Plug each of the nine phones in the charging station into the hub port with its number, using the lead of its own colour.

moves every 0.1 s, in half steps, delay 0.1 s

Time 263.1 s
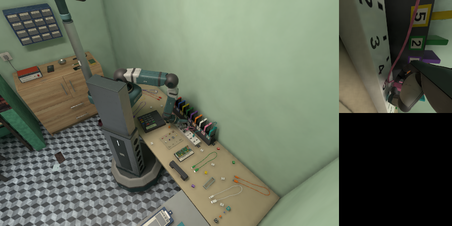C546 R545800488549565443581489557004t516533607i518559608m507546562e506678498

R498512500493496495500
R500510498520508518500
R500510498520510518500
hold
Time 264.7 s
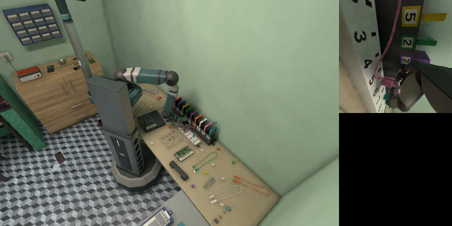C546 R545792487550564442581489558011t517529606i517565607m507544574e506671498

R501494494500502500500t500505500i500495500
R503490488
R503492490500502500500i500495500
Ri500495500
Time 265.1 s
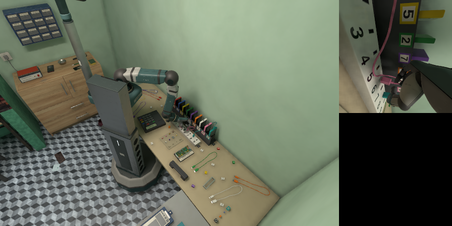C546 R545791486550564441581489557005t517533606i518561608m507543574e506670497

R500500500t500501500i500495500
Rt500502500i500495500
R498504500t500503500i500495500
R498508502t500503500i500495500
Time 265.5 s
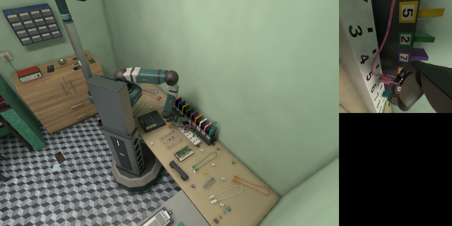C546 R545791485550564441582489557000t517535606i519556608m507543574e506670496

R498510504t500503500i501495499
R496510504500498500500t500503500i501495499
R496508504494496497500t500503500i501495499
R499506506491494493500t500504500
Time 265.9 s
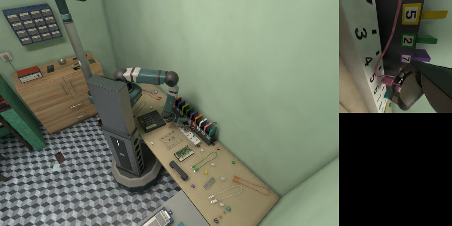C546 R545793486551563441581489558000t517538606i520550608m507544574e506671497

R496508504498498498500t500505500
R494510501507504507500t501504498i501496498
R496512496513508511500t503514491i503487491m500500497
R497512494513508511500t504522484i504480484
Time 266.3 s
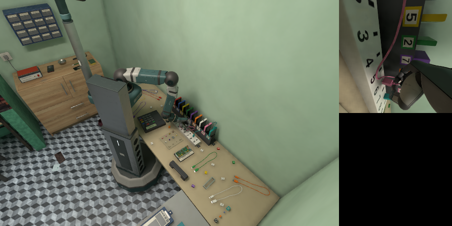C546 R545793487550564442581489557000t517539607i520550607m507544574e506672497

R497514494503502506500t505524482i505479482m500500497
R500512496494498499500t504523484m500500497
R500514498494496497500i505479484m500500497
R498514500494496497500m500500497
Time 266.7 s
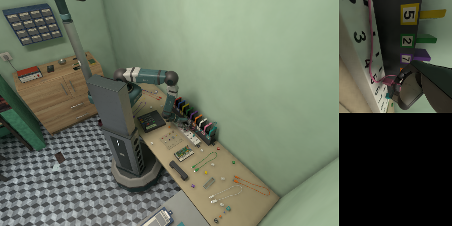C546 R545793486549565442582489556000t518540605i520549606m507544570e506671497

Rm500500497
Rm500500497
Rm500500497
Rm500500497
Rm500500497
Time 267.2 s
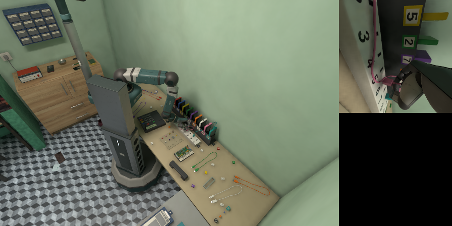C546 R545794487550564442581489557000t518541605i520549606m507545566e506672497

Rm500500497
R498512498498500500500
R500512498494496497500
R498512500489496495500
R496514498498498500500
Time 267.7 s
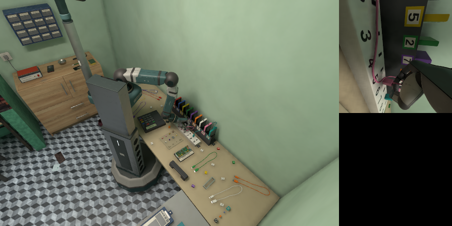C546 R545794487552561441580489559000t517541605i520549606m507545563e506673497

R494514497507504507500
R493514495511508511500
R493514493511508509500
R495516494502502504500i505479482
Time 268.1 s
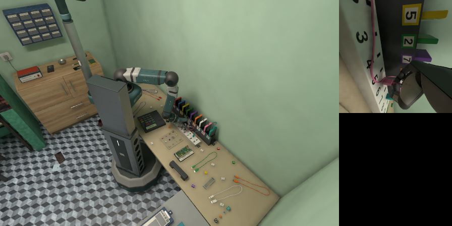C546 R545794487548566443582488556000t517541605i520549607m507545563e506672497

R498516496494498499500
R496518498492496497500
R494518501494496499500
R494518501496498500500
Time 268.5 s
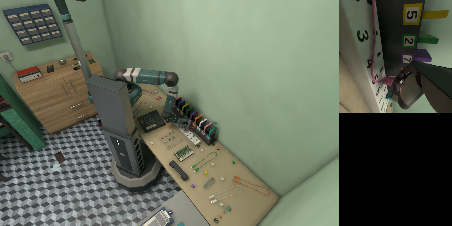C546 R545794486550564442582488557000t517541605i520549607m507545563e506673497

hold
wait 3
R496514498t504521484i505480483
R498510498t503513491i503488490m500500502
R500508500t501499498i500504498m500499504
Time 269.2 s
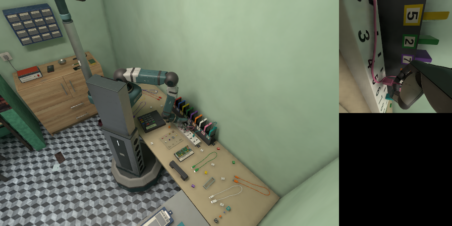C546 R545794487550564442581488557000t517541605i520549607m507545563e506673497

R500506500t500488501i498515501m499499510
R500502500t501486502i498517501m499499507
Rt500486503i497516502m500500505
R500498498t500494501i499506501m500500505
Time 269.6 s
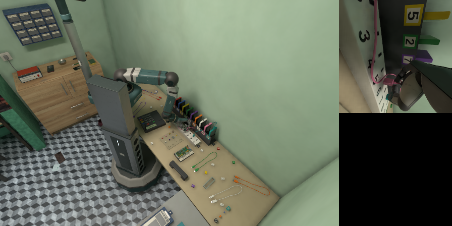C546 R545794487550564442581489557005t517533606i518561607m506544571e506673497

R500498498t500499500i500500501m500500506
R498496502m500500506
R496494504498498500500t500501500i500498500
R493492507t500501500
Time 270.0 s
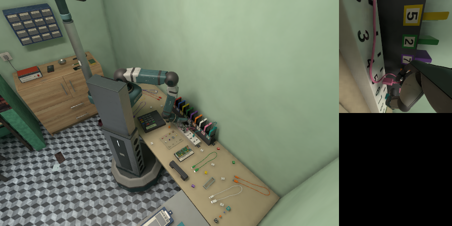C546 R545794487550564442581489558013t518527607i517567608m506543576e506672497

R489490509500498500500
R489490509m500500498
R490492505
hold
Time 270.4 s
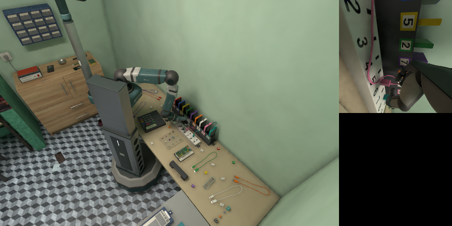C546 R543791489551564442580489559011t518528607i517566608m506543577e506670498

Rm500500498
hold
hold
R484482516500496500500t500499500i500501500
R465464534502494502500
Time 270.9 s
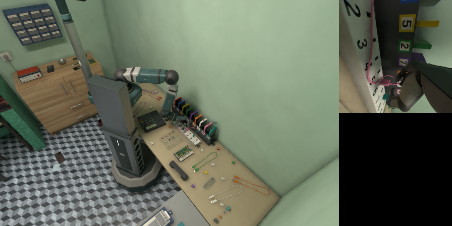C546 R542791489551564442580489559011t517528607i517566608m506543575e506670498

R442472544511496505500
R425492552519498510500
R419506557524502516500
R420514561528504521500
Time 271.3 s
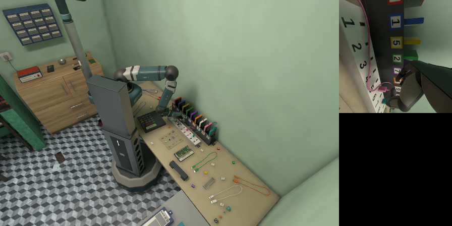C546 R531786498550570449579488560012t517528607i517567608m506543575e506665504

R424518564531504525500
R429518570533506527500
R442520577531506531500
R454520579529506531500
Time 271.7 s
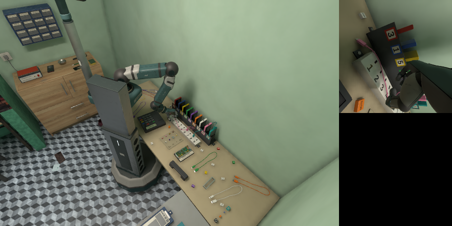C546 R512791515532589468584489554012t517528607i517567608m506543575e505663518

R471516573523506530500
R487514566519506524500
R497510551512504517500
R504504536507502511500
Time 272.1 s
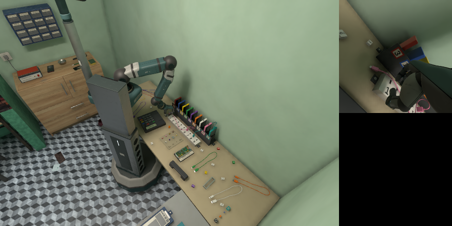C546 R506794529514597481587497549012t517528607i517567608m506543575e503660528

R504502522
R501502510502500502500
R500502504
hold
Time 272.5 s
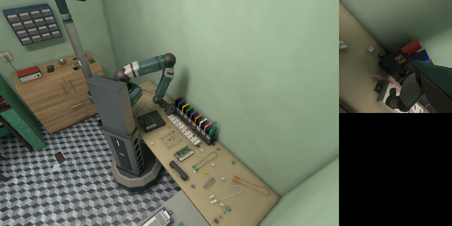C546 R506795534509598485588500548012t517528607i517567608m506543575e502658531

R500500502
hold
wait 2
R497510512503494490500t500502499i500498499m500500499
R493522527506490477500t500504498i500496498m500500497
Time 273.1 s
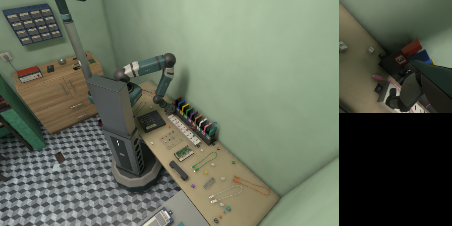C546 R507795535510598485587498549012t517528607i517567608m506543575e502658532

R490528535509488469500t500502499i500498499m500500499
R488530535511488469500t500503499i500497499m500500499
R491530525508490477500t500499501i500501501m500500502
R495530515505494487500t500498501
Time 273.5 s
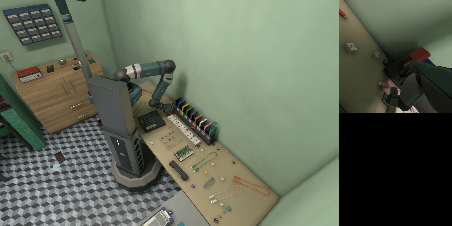C546 R505802542531595493580478556007t517531605i518564607m506543573e502674538

R499528506
R498524502
R498514500
hold
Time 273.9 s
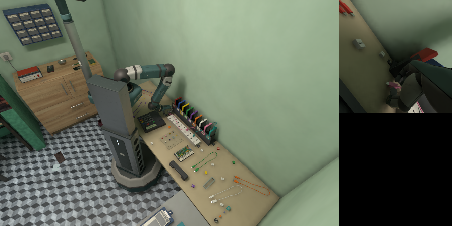C546 R505807543535594495578474557010t517529606i518565608m506543574e501683540

R500500500500500498500
hold
R500500500500500500500
Rt500505500i500495500
hold
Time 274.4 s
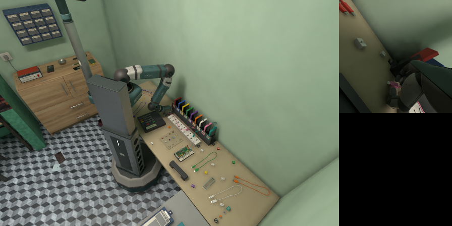C546 R505807543535593495578474557010t517529606i518565608m506543574e501684540

Ri500495500
Ri500495500
Rt500501500i500495500
Rt500502500i501495500
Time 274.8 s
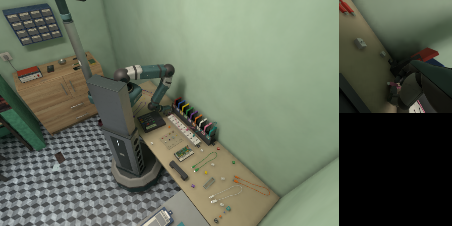C546 R505807543535593495578474557003t517534606i518560608m506543574e501684540

Rt500498500i500499500
Rt501505497i501494496m500500498
Rt502512493i503489492m500500497
Rt502517490i503485489m500500497
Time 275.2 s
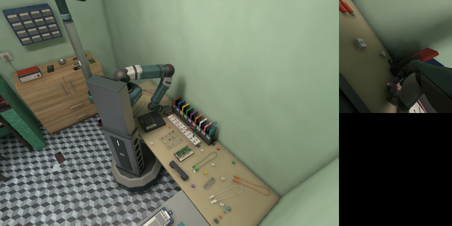C546 R505807543535593495578474557002t517533606i518557608m507543574e501684540

Rt502516491i501485490m500500497
Rt503517490i498484490m500500497
Rm500500497
R502500500i502483489m500500497
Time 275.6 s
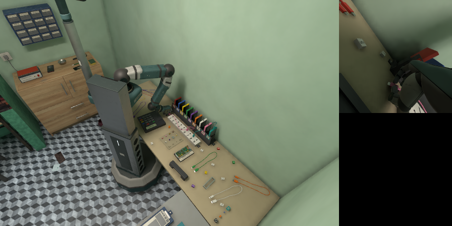C546 R505807543535593495578474557000t516535606i520557608m507543570e501684540

Rm500500497
hold
R500500500m500500497
R500492500
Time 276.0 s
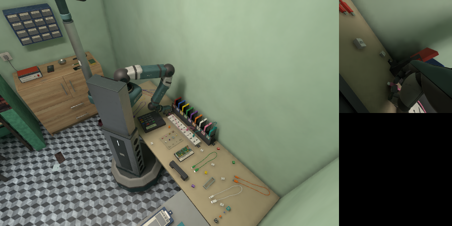C546 R505807543535593495578474557000t517535606i519557609m507544566e501684540

R500484500
R500480500i503483488m500501498
R500482500
R500488500
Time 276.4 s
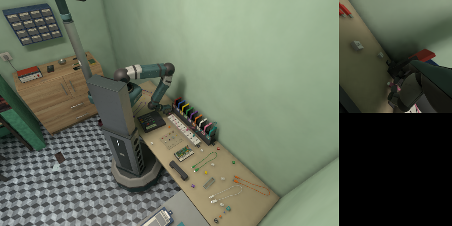C546 R505804543535593495578474557001t518535606i519557609m507544563e501680540

hold
hold
hold
hold
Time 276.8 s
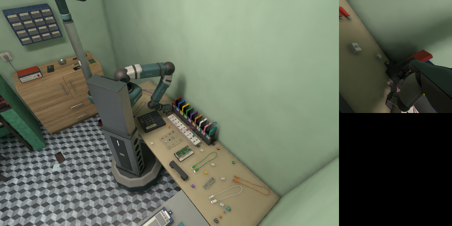C546 R505803543535593495578474557001t519534607i518557609m507545563e501680540

hold
hold
hold
R493500509503504512500
R486500518507508525500
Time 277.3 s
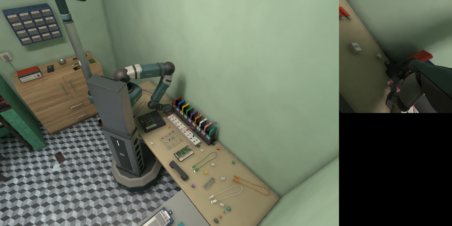C546 R505803543534594495579475556001t519534607i518557609m507545563e501678541

R480498524508512535500
R477500529510516541500
R473504533514520539500
R473510533517524530500
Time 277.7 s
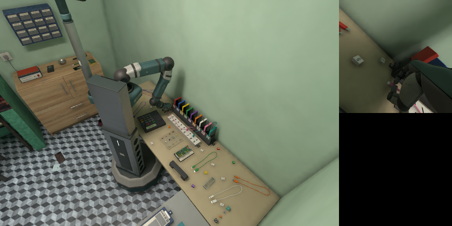C546 R500803548511599499587490548001t519534607i518557609m507545563e499670544

R477514527518522520500
R482516520515516510500
R489520513509508505500
R497522506504504502500
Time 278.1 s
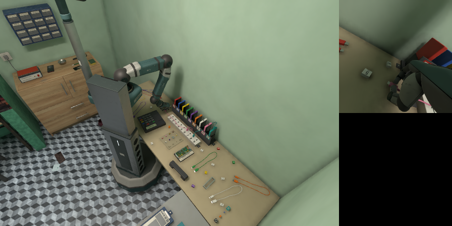C546 R495806554496599511594500533001t519534607i518557609m507545563e497671549

R498514500
R500504500
hold
hold
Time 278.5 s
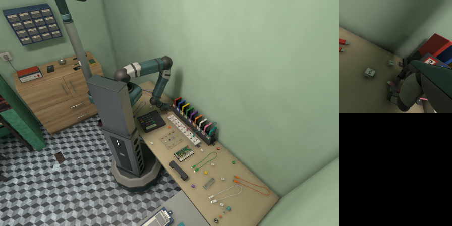C546 R494809555495599513595500531001t519534607i518557608m507545563e496674550

Rt500513493i503487492
Rt500505498i501495498
Rt500499500i500501500
Rt500497500i500503500
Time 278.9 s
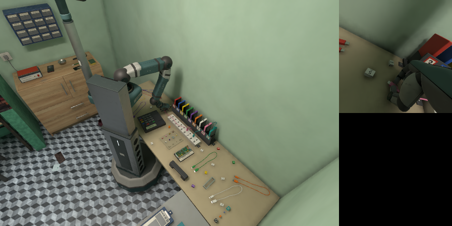C546 R494809555495599513595500532001t519534607i518556608m507545563e496674550

Rt500494500i499506500
Rt499490500i499512500m500499505
Rt499493500m500498507
Rt498497500m500498507
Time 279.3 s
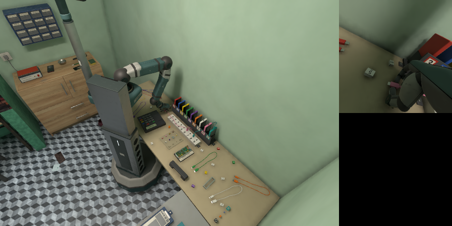C546 R494809555495599513595500532013t519527607i518565608m507544565e496674550

Rm500500506
Rm500501505
hold
Ri500499500
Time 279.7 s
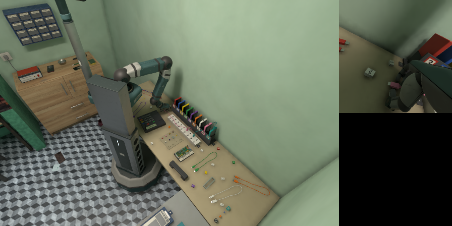C546 R494809555495599513595500532016t517525607i517569608m507543573e496674550

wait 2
R500498500
R502480496500502500500
R503464490502504500500
R507464473502512500500
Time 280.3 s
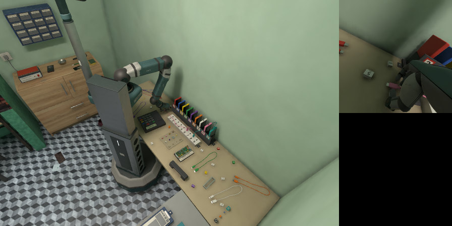C546 R495806555496599513595500531016t517525607i518568608m507543574e497672550

R510472459504520502500
R510482463504520502500
R509488473502514500500
R504494483500508500500
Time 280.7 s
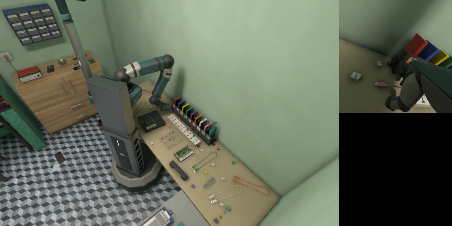C546 R496801548497599517598500519016t517525607i518568608m507544574e499667543

R501498492500504500500
hold
R500500498
hold
hold
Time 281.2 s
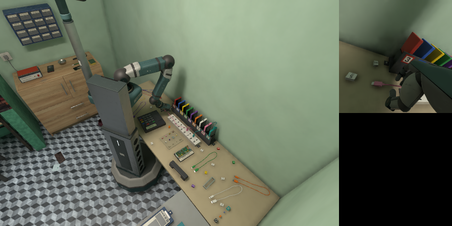C546 R497800546497598517599500516016t517525607i518568608m507543574e500666541

hold
R497508512494486499500t500502499i500498499
R495516527485472495500t501507497i501493497m500500498
R494522535481462494500t500503499i500497499m499500500
R492524537481460494500t501507498i501493498m500500498
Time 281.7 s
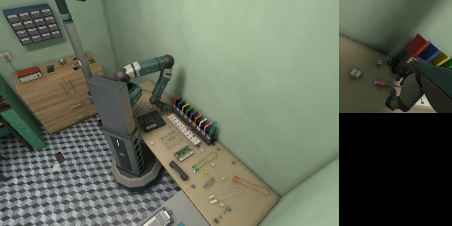C546 R496802548497599512596500526012t517527606i518566607m507544574e499667544

R493524529487470495500t500499501i500500501m500500501
R494524519491480495500t500503499i500495499m500500498
R497522510t500497502i499504502m500500502
R498518504
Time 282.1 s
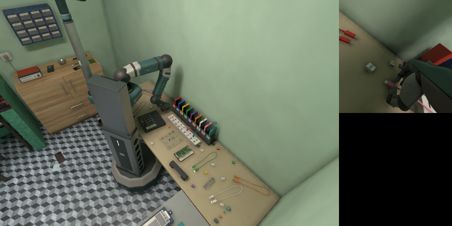C546 R495807554500600500588500548007t518531605i518562606m506543573e496671550

R498512500500500500500t500497501
R500504500
hold
hold
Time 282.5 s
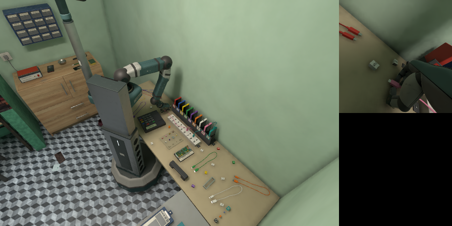C546 R495810554500600500587500549010t518529606i517565608m506543574e496674551

R500504500t500505500i501495500
R500508500
R500508500i501495500
Ri500496500
Ri500496500
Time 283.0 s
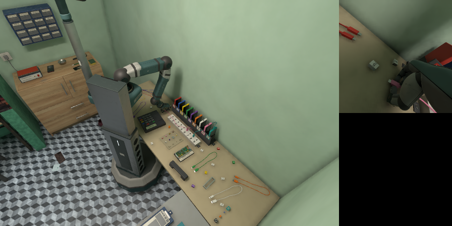C546 R495810554501600500587499549004t518533606i518561607m506543574e496674551

Rt500497501i500496501
Rt500498501i500501501
Rt501505498i501496498m500500498
Rt501512494i502490494m500500497
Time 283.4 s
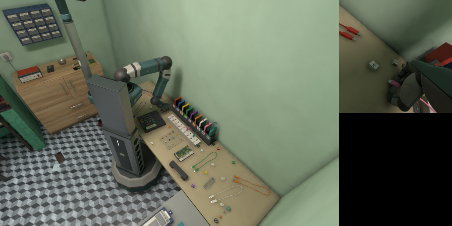C546 R496810555501600501587499549003t517533606i518558607m506543574e496674551

Rt502516491i503485491m500500497
R498504498t502515492i503486493m500500497
Rm500500497
Rm500500497
